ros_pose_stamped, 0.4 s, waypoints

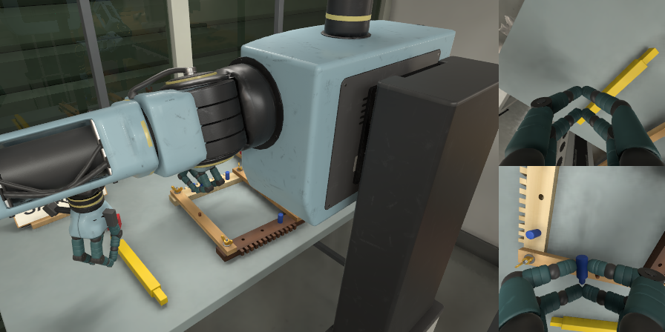R 443 16 76, -1 0 -100, -98 -19 0, 10, tips 19 -13 109, 19 13 108, -19 7 108, -19 -6 108. L 335 325 107, 0 0 -100, 64 -77 1, 0, tips 19 6 131, 19 -7 131, -19 -7 130, -19 6 130. Base. Camera -270 458 641, 65 -56 -50, -65 -76 1
right_pose: {position: {x: 0.4425, y: 0.0159, z: 0.0758}, orientation: {x: 0.771, y: -0.637, z: -0.003, w: 0.000}}
right_gripper: {position: 0.0096}
right_thumb: {thumb_x: 0.0185, thumb_y: -0.0126, thumb_z: 0.1087}
right_index: {index_x: 0.0186, index_y: 0.0131, index_z: 0.1083}
right_middle: {middle_x: -0.0186, middle_y: 0.0066, middle_z: 0.1079}
right_ring: {ring_x: -0.0186, ring_y: -0.0061, ring_z: 0.1080}
left_pose: {position: {x: 0.3349, y: 0.3247, z: 0.1070}, orientation: {x: 0.941, y: 0.338, z: 0.001, w: 0.003}}
left_gripper: {position: 0.0000}
left_thumb: {thumb_x: 0.0190, thumb_y: 0.0063, thumb_z: 0.1306}
left_index: {index_x: 0.0186, index_y: -0.0068, index_z: 0.1306}
left_middle: {middle_x: -0.0186, middle_y: -0.0067, middle_z: 0.1304}
left_ring: {ring_x: -0.0186, ring_y: 0.0064, ring_z: 0.1304}
base: {forward: 0.0000, left: 0.0000, turn_left: 0.000}

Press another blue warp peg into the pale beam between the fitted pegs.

right_pose: {position: {x: 0.4436, y: 0.0479, z: 0.0558}, orientation: {x: 0.681, y: -0.732, z: 0.000, w: -0.001}}
right_gripper: {position: 0.0000}
right_thumb: {thumb_x: 0.0185, thumb_y: -0.0106, thumb_z: 0.1077}
right_index: {index_x: 0.0186, index_y: 0.0104, index_z: 0.1066}
right_middle: {middle_x: -0.0186, middle_y: 0.0049, middle_z: 0.1061}
right_ring: {ring_x: -0.0186, ring_y: -0.0044, ring_z: 0.1061}
left_pose: {position: {x: 0.3353, y: 0.3251, z: 0.1065}, orientation: {x: 0.941, y: 0.338, z: 0.001, w: 0.003}}
left_thumb: {thumb_x: 0.0190, thumb_y: 0.0042, thumb_z: 0.1294}
left_index: {index_x: 0.0186, index_y: -0.0032, index_z: 0.1292}
left_middle: {middle_x: -0.0186, middle_y: -0.0036, middle_z: 0.1289}
left_ring: {ring_x: -0.0186, ring_y: 0.0033, ring_z: 0.1290}
base: {forward: -0.0001, left: -0.0004, turn_left: 0.000}
